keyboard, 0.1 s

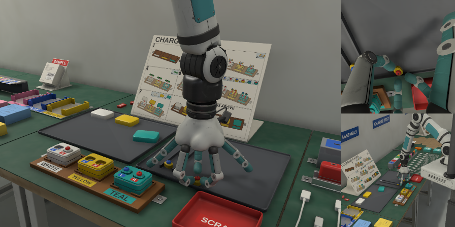R 64 354 551, 0 100 0, -10 0 -100, 29, tips 0 -23 133, 113 -36 129, 13 18 132, -13 18 133, -109 -35 133. Base. Camera 370, 1 35 94, 100 -2 0

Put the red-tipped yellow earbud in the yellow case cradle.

> d1 f2 w1
